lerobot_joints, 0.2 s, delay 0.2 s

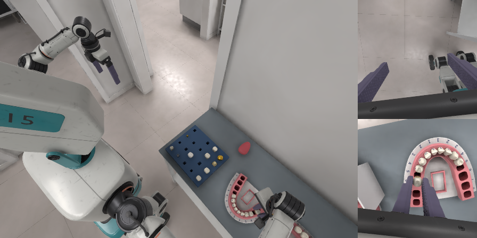R joints 96 95 -92 92 -90 94 -153, 343 -584 947, 0 0 -100, 49 87 0, 20. L joints 125 61 -94 101 112 -113 43, 400 330 1145, 0 0 -100, 0 -100 0, 128. Torso joints 364. Base. Camera 131 -388 1786, 37 35 -86, 62 -78 -5
{"right_j1.pos": 95.6, "right_j2.pos": 94.5, "right_j3.pos": -92.0, "right_j4.pos": 92.1, "right_j5.pos": -90.2, "right_j6.pos": 93.8, "right_j7.pos": -153.0, "right_grip.pos": 15, "left_j1.pos": 124.6, "left_j2.pos": 61.4, "left_j3.pos": -93.9, "left_j4.pos": 100.5, "left_j5.pos": 112.2, "left_j6.pos": -112.6, "left_j7.pos": 43.1, "left_grip.pos": 100, "t1.pos": 363.6, "forward.pos": 0.0, "left.pos": 0.0, "turn_left.pos": 0.0}

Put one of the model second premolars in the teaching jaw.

{"right_j1.pos": 92.2, "right_j2.pos": 94.5, "right_j3.pos": -94.7, "right_j4.pos": 92.0, "right_j5.pos": -90.1, "right_j6.pos": 87.6, "right_j7.pos": -153.0, "right_grip.pos": 12, "left_j1.pos": 124.6, "left_j2.pos": 61.4, "left_j3.pos": -93.9, "left_j4.pos": 100.5, "left_j5.pos": 112.2, "left_j6.pos": -112.6, "left_j7.pos": 43.1, "left_grip.pos": 100, "t1.pos": 363.6, "forward.pos": -0.2, "left.pos": 0.0, "turn_left.pos": 0.0}
